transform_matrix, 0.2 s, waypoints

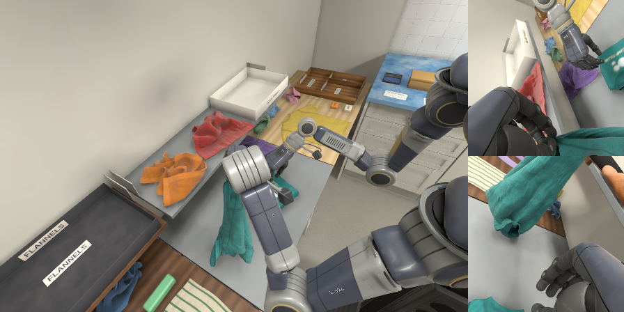R 486 -59 244, 12 4 -99, 46 88 9, 15, tips 15 32 124, 21 62 126, 4 62 125, -13 62 122, -28 64 109. L 500 181 493, 49 8 -87, -15 99 0, 0, tips 15 -44 122, 21 -57 125, 4 -54 124, -13 -51 122, -27 -53 109. Base. Camera 250 497 978, 43 -56 -71, -84 -54 -8
right matrix: -0.877 0.464 0.123 0.486 0.472 0.881 0.039 -0.059 -0.090 0.092 -0.992 0.244; gripper: 0.015; thumb: 0.015 0.032 0.124; index: 0.021 0.062 0.126; middle: 0.004 0.062 0.125; ring: -0.013 0.062 0.122; little: -0.028 0.064 0.109
left matrix: -0.857 -0.145 0.494 0.500 -0.124 0.989 0.075 0.181 -0.499 0.003 -0.866 0.493; gripper: 0.000; thumb: 0.015 -0.044 0.122; index: 0.021 -0.057 0.125; middle: 0.004 -0.054 0.124; ring: -0.013 -0.051 0.122; little: -0.027 -0.053 0.109
base: 0.000 0.000 0.000

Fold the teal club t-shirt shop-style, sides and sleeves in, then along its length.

right matrix: -0.877 0.464 0.123 0.486 0.472 0.881 0.038 -0.060 -0.090 0.092 -0.992 0.244; gripper: 0.018; thumb: 0.015 0.031 0.124; index: 0.021 0.063 0.126; middle: 0.004 0.063 0.125; ring: -0.013 0.063 0.122; little: -0.028 0.065 0.109
left matrix: -0.857 -0.145 0.494 0.500 -0.124 0.989 0.075 0.181 -0.500 0.003 -0.866 0.493; thumb: 0.017 -0.052 0.118; index: 0.020 -0.048 0.122; middle: 0.004 -0.054 0.123
